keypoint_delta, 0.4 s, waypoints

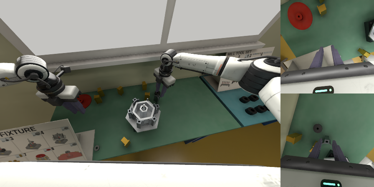R 132 498 396, 0 100 0, 51 0 -86, 40. L -310 428 223, 0 100 0, 100 0 -2, 31. Base. Head 1 52. Camera 603, 0 79 62, 100 0 0

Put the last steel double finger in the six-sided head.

R500545500499501501501501502 L500500500 B500500500
